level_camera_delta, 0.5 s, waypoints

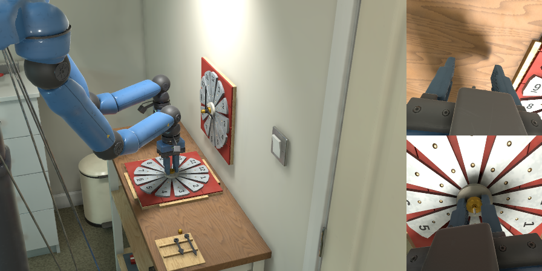R -108 1058 1697, 0 100 0, 88 0 47, 24. L -159 1045 1956, 0 100 0, 33 0 -94, 59. Base. Camera 1106, 0 47 88, 100 -1 0

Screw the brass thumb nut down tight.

R501499501500634501490 L500500500 B500500500
